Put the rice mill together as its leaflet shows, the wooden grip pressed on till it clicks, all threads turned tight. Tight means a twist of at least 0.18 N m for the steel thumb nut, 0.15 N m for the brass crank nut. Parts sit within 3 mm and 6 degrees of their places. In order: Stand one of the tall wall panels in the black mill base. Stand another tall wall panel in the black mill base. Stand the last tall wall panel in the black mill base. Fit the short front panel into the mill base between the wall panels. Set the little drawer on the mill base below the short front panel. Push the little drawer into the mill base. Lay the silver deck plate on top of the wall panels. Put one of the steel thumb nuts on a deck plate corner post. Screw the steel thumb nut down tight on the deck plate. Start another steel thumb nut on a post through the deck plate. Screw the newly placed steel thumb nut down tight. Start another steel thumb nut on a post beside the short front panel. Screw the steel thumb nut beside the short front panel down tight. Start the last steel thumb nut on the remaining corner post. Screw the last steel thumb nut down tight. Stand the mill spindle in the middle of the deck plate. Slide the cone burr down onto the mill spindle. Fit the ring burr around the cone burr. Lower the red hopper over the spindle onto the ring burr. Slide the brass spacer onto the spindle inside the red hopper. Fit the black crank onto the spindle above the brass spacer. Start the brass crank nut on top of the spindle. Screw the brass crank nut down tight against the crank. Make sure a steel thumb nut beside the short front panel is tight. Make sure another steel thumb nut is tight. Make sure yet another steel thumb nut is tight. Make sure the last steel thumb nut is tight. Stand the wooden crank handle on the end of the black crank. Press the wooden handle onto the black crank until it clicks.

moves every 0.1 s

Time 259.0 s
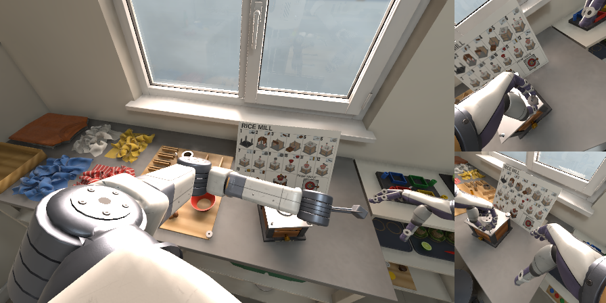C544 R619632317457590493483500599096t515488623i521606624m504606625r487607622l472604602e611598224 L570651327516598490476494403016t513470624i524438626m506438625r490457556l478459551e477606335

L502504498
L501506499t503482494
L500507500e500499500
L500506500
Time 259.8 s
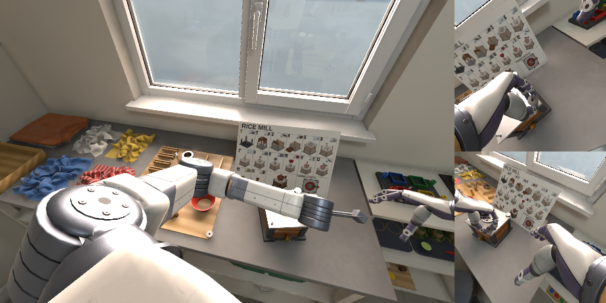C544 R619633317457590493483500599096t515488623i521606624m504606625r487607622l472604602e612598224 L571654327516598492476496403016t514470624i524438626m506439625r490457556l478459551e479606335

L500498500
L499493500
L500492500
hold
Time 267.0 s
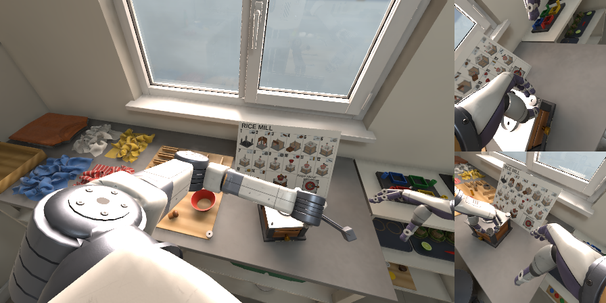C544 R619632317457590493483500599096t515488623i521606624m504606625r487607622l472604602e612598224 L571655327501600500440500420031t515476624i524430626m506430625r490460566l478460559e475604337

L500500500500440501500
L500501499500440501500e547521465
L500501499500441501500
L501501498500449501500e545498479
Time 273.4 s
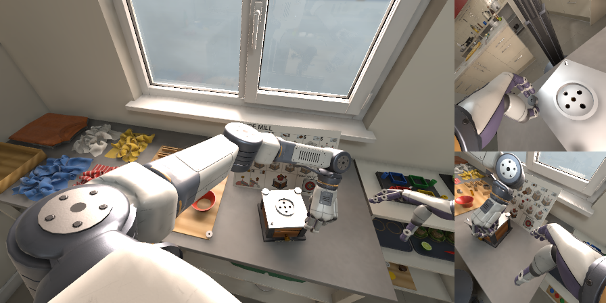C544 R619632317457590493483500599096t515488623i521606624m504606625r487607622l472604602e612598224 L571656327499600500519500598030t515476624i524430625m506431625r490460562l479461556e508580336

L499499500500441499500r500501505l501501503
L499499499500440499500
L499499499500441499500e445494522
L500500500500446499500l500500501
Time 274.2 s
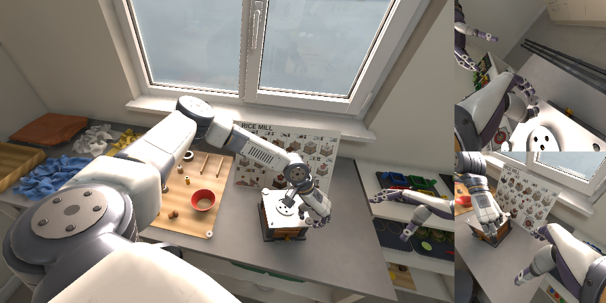C544 R619632317457590493483500599096t515488623i521606624m504606625r487607622l472604602e612598224 L571656327500600501410500543030t515476624i524431625m506431625r490460566l479461559e479571351

L499500499499471500500e496492502
L499500499499472500500
L500501499500469500500
L500500500500464500500
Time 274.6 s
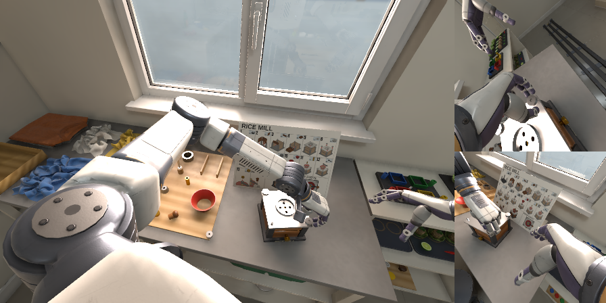C544 R619633317457590493483500599096t515488623i521606624m504606625r487607622l472604602e612598224 L571656326499600500400499506030t515476624i524431625m506431625r490460566l479461559e476572352

L501500501501461500500
L501499501501455499500
L501500501501448499500e511535486
L501499500501442499500
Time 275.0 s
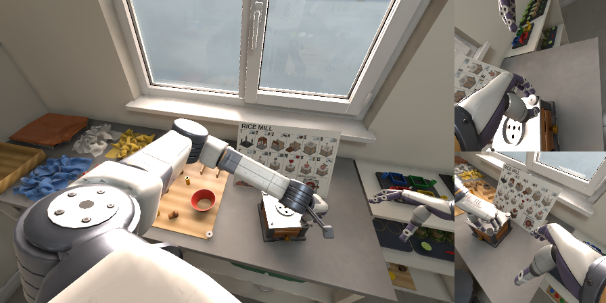C544 R619633317457590493483500599096t515488623i521606624m504606625r487607622l472604602e612598224 L571656327500600500415500448030t515476624i524431625m506431625r490460566l479461559e475585348

L502499500500440500500e535529480
L502500499500440500500
L501501500500440501500
L500501499500441501500e544524469
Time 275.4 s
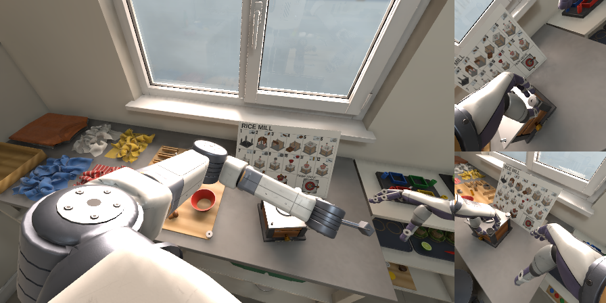C544 R619633317457590493483500599096t515488623i521606624m504606625r487607622l472604602e612598224 L571656327501600499477500403030t515476624i524431625m506431625r490460566l479461559e487596339

L500500499500440501500
L500500499500441501500e543513468
L500501498500443502500e545491479
L501500499500459502500e535480492
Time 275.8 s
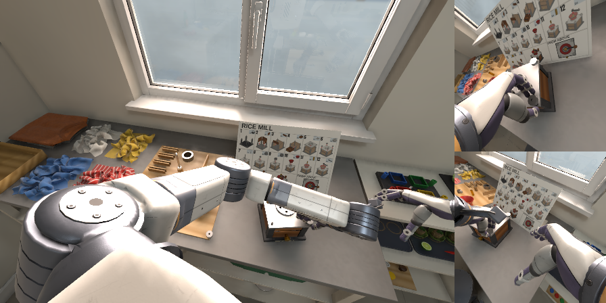C544 R619632317457590493483500599096t515488623i521606624m504606625r487607622l472604602e612598224 L571656327501600500551500414030t515476624i524431625m506431625r490460566l479461559e503601328

L501499501501479501500
hold
hold
hold
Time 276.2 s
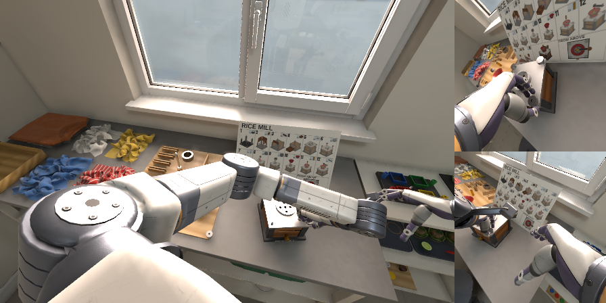C544 R619632317457590493483500599096t515488623i521606624m504606625r487607622l472604602e612598224 L571655327500600500559500420030t515476624i524431625m506431625r490460566l479461559e508597328

L501500499500501500500t500495500i500504500m500504500
L501500499500502500500
L501500499499503500500t500495500i500504500m500504500
L500500500499506500500t500496499
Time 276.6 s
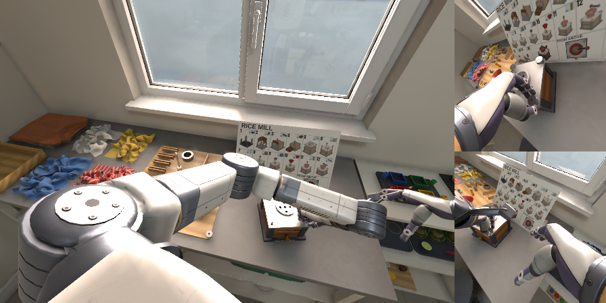C544 R619632317457590493483500599096t515488623i521606624m504606625r487607622l472604602e611598224 L571655326500600500557500418021t515471624i524434625m506435625r490460566l479461559e507597328

L500500501500523500500t501483495i499508498m500507497r500500498l500499499e489491514
L500500501500543500500t503470488i498515495m500514494r500500497l501500497
L499500501500556500500t504467485i497517494m500516493l501500497
L499500501500559500500t504469486r500500497l501499497e464477532
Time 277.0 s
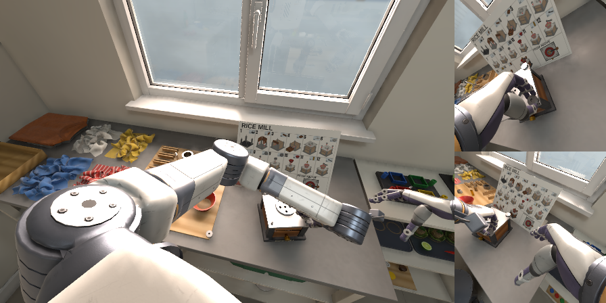C544 R619632317457590493483500599096t515488623i521606624m504606625r487607622l472604602e612598224 L571656327500600500506500400016t516467624i524437625m506436624r490460563l479461556e501593335

L499500501500559499500t503472488i498514495m499514494r500500497l501499497
L500500501500560500500t502475490i498512496m499512495r500500497e460472529
L500500501500560500500t501479492i498510497m500509496r500500497l500500498
L500500501500560500500t501484495i498508498m500507498r500499497l500500498e463470522
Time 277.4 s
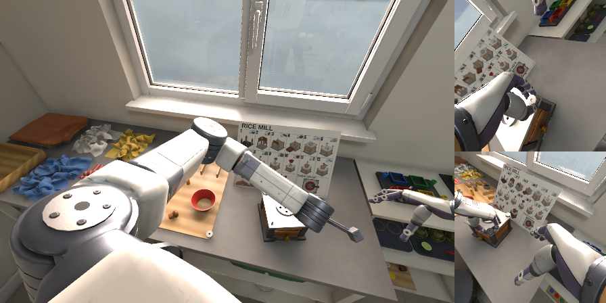C544 R619632317457590493483500599096t515488623i521606624m504606625r487607622l472604602e612598224 L571656327499600500434500425016t516468624i524437625m506437624r490460560l479460553e487583346

L500500501499560499500t500487496i499506498m500506498
L501500501499559500500t500488496m500505498r500499498l500499498e480465514
L501500500499552500500t500490497i499505499m501505498r500499498
L501500500499544499500e508459506
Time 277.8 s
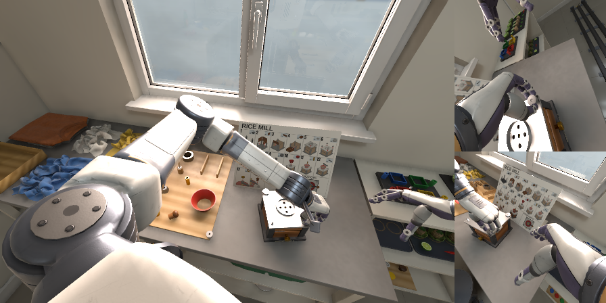C544 R619632317457590493483500599096t515488623i521606624m504606625r487607622l472604602e612598224 L571656327499600500401499488017t515468624i524436625m506436625r490459557l479459551e479571351

L500501498499538499500t500484495i498508498m500508497r499499499l500499500
L501500498499529499500r499499499l500499500
L501500500500519500500t502484495i499507498r500498499
Re501500500 L500500500500512500500i499506498e525472493
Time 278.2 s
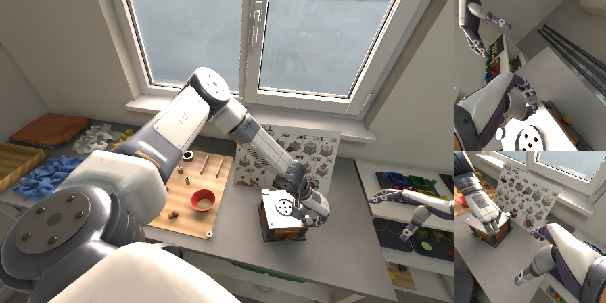C544 R619633317457590493483500599096t515488623i521606624m504606625r487607622l472604602e612598224 L571656327500600500403500522017t515469624i524437625m506437625r490457556l478458551e488554351

L501500500500510500500t502485495m500507498
L501500499500510500500m500506498
L501500499500510500500
L501500500500511500500
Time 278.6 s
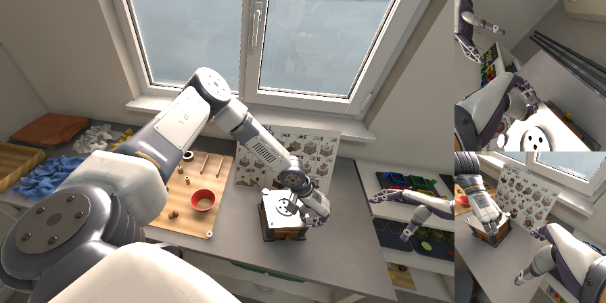C544 R619632317457590493483500599096t515488623i521606624m504606625r487607622l472604602e612598224 L571656327500600500406500535017t516469624i524437625m505437625r490457556l478458551e489554351

L501500500500511500500
L501500499500510500500e484525502
L501500499500510500500t500483495i499507498m500506498
L501500500500510500500
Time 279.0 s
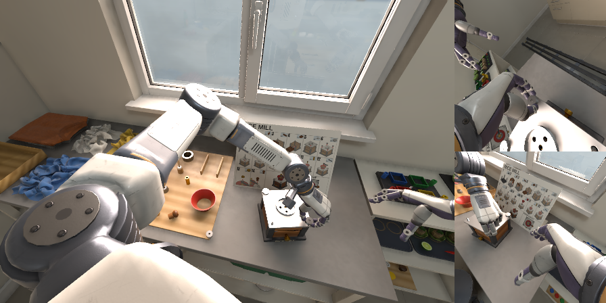C544 R619632317457590493483500599096t515488623i521606624m504606625r487607622l472604602e612598224 L571655327500600500412500547017t516469624i524437625m505437625r490457556l478458551e483564352

L501500500500515500500e493525497
L501500499500527500500t499484495e496538493
L501500500499540500500t499485495i499506498
L501500500499551500500t499487496i499505499m501505498
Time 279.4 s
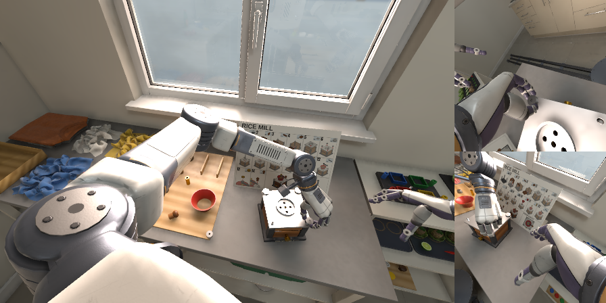C544 R619632317457590493483500599096t515488623i521606624m504606625r487607622l472604602e612598224 L571656327500600500436500577017t515469624i524437625m505437625r490457556l478458551e482576349

L501500499500557500500t499488496
L501500499500559500500e553506478
L501500499500559500500m500505498
L501500499500560501500t499489497i499504499
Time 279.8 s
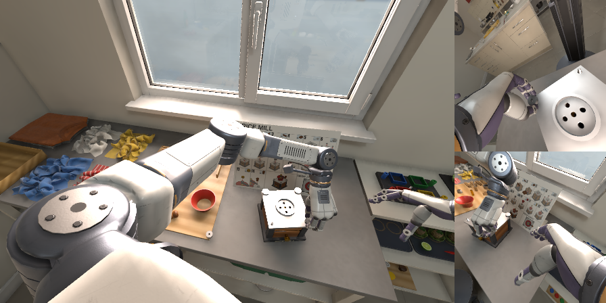C544 R619633317457590493483500599096t515488623i521606624m504606625r487607622l472604602e612598224 L571656327501600500507500600017t515469624i524437625m506437625r490457556l478458551e500580342

L501500499500560501500t499488496e556497465
L501500498501560501500i499505498
L500500498501559501500
L500499499501542501500t499486496i499506498m500506498
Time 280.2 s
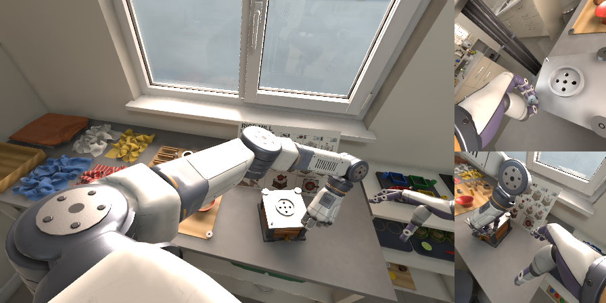C544 R619633317457590493483500599096t515488623i521606624m504606625r487607622l472604602e612598224 L571656327501600499574500567017t515469624i524437625m506437625r490457556l478458551e518579329

L500499499501521501500t500482494i498507498m500507497
Lt500480494i498508498m500508497
hold
hold
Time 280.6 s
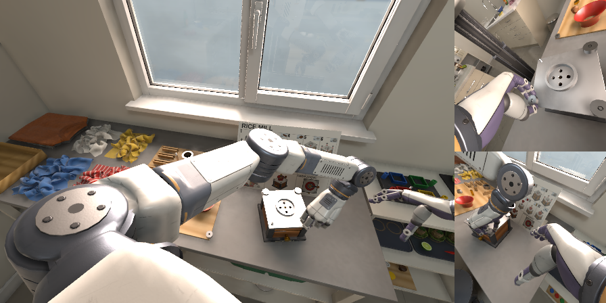C544 R619633317457590493483500599096t515488623i521606624m504606625r487607622l472604602e612598223 L571656327500600499581500559017t516469624i524437625m506437625r490457556l478458551e521579327

Lt500489496i499505498m500505498
L500500499501495500500t500498500i500501500m500501500e498497503
L499500499501477500500t500502500i500498500m500498500
L499500500500457500500t500503500i500496500m500496500
L499500501500444501500t500504500i500496500m500496500e462506528
